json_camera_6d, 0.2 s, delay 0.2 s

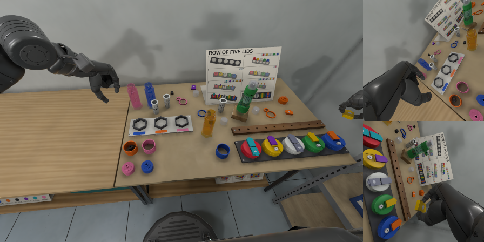R 623 -28 550, 32 38 87, -64 -59 49, 14, tips 14 27 124, 15 66 125, 7 45 65, -10 42 58, -21 41 52. L -230 -87 483, 0 64 77, -39 71 -59, 22, tips 15 -21 125, 15 -73 126, 7 -43 74, -10 -40 66, -21 -39 60. Base. Camera 1427, 0 -64 -77
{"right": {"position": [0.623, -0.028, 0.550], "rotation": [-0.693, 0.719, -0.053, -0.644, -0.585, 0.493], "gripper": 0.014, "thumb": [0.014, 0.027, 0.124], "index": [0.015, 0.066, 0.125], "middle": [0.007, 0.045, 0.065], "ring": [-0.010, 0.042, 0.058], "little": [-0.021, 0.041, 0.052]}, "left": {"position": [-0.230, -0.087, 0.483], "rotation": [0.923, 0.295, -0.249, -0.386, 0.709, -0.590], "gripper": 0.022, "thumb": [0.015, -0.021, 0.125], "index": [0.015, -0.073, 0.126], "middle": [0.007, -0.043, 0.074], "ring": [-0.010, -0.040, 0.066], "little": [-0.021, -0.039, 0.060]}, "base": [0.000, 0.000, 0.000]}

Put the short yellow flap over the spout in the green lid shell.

{"right": {"position": [0.625, 0.033, 0.586], "rotation": [-0.880, 0.432, 0.195, -0.229, -0.748, 0.623], "gripper": 0.000, "thumb": [0.015, 0.040, 0.121], "index": [0.017, 0.053, 0.121], "middle": [0.007, 0.045, 0.063], "ring": [-0.011, 0.043, 0.056], "little": [-0.022, 0.042, 0.052]}, "left": {"position": [-0.230, -0.087, 0.483], "rotation": [0.923, 0.296, -0.248, -0.386, 0.710, -0.589], "gripper": 0.022, "thumb": [0.015, -0.021, 0.125], "index": [0.015, -0.073, 0.126], "middle": [0.006, -0.043, 0.074], "ring": [-0.010, -0.040, 0.065], "little": [-0.021, -0.039, 0.060]}, "base": [0.000, 0.000, 0.000]}
